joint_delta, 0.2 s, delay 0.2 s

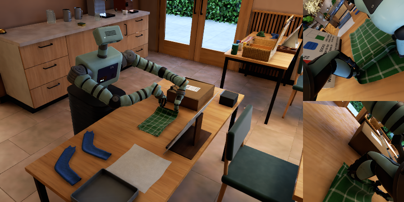R joints 81 3 -54 68 86 -76 5, 484 206 40, 0 -1 -100, 7 100 -1, 0, tips 11 33 103, 18 38 104, 3 40 105. L joints 58 52 -31 82 110 -83 -16, 603 220 40, 0 0 -100, -40 92 0, 0, tips 13 -31 105, 17 -44 105, 3 -39 106. Torso joints 144. Base. Camera 1395 -1038 968, -55 67 -50, 77 64 2

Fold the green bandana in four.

R495494497491492509493500t507532482i496478487m502488493 L492498502496497505489500t505463478i498522487m502513492 B500500500
